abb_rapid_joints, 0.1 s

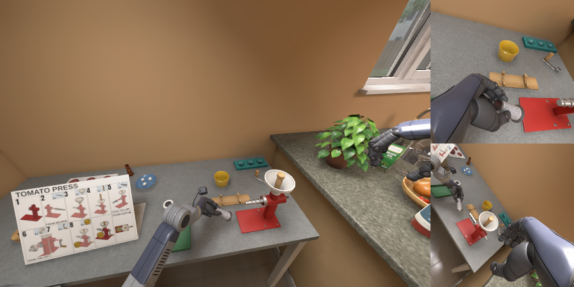R joints 79 100 -45 83 115 -102 -21, 404 -364 506, 0 0 -100, 76 65 0, 42, tips 15 18 124, 21 76 125, 4 75 126, -12 76 122, -28 78 109. L joints 42 12 -59 104 18 -64 68, 496 35 130, 12 -76 -64, -87 -40 30, 16, tips 15 -33 124, 21 -64 125, 3 -65 126, -13 -60 122, -28 -61 110. Torso joints 700. Base. Camera 122 8 723, 84 9 -54, 11 -99 0
T_ROB_R: MoveAbsJ [79.5,100.3,-44.6,82.6,115.0,-102.1,-20.7], vmax, fine, tool0;
T_ROB_R: g_MoveTo 42.3;
T_ROB_R: Set_thumb [15.1,18.1,124.5];
T_ROB_R: Set_index [20.7,75.6,125.3];
T_ROB_R: Set_middle [3.5,75.3,125.7];
T_ROB_R: Set_ring [-12.2,76.0,121.6];
T_ROB_R: Set_little [-28.0,77.7,109.3];
T_ROB_L: MoveAbsJ [41.6,11.7,-59.3,104.5,18.3,-64.5,68.1], vmax, fine, tool0;
T_ROB_L: g_MoveTo 16.2;
T_ROB_L: Set_thumb [14.7,-33.4,123.9];
T_ROB_L: Set_index [21.2,-63.9,125.4];
T_ROB_L: Set_middle [3.4,-65.3,125.6];
T_ROB_L: Set_ring [-12.6,-59.6,122.1];
T_ROB_L: Set_little [-28.0,-61.4,109.6];
Set_torso [700.3];
Set_base [0.0,0.0,0.0];

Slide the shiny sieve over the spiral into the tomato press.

T_ROB_R: g_MoveTo 42.2;
T_ROB_R: Set_thumb [15.2,17.8,124.4];
T_ROB_R: Set_index [20.7,76.3,125.3];
T_ROB_R: Set_middle [3.5,75.8,125.6];
T_ROB_R: Set_ring [-12.1,75.2,121.3];
T_ROB_R: Set_little [-27.9,77.9,109.3];
T_ROB_L: MoveAbsJ [44.5,7.2,-57.2,103.5,25.3,-58.9,64.9], vmax, fine, tool0;
T_ROB_L: g_MoveTo 1.7;
T_ROB_L: Set_thumb [17.1,-53.1,117.0];
T_ROB_L: Set_index [20.4,-50.9,121.3];
T_ROB_L: Set_middle [4.4,-57.3,122.6];
T_ROB_L: Set_ring [-12.6,-59.6,122.0];
T_ROB_L: Set_little [-28.0,-62.2,109.6];
Set_base [0.0,-0.1,0.0];
